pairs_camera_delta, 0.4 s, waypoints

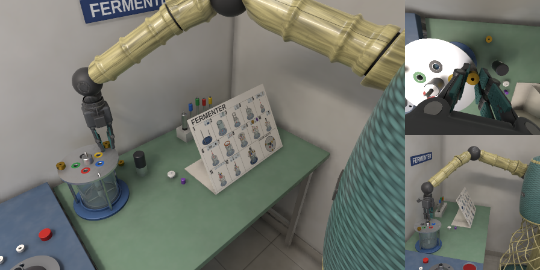R -339 27 947, 3 81 59, 88 -29 36, 22. Base. Camera 784, -2 -80 -59

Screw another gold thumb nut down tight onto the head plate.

position x=-3 y=-1 z=+1 rotation rx=+1.6 ry=+40.6 rz=+29.7 grip=-22 | base forward=+0 left=+0 turn_left=+0.0
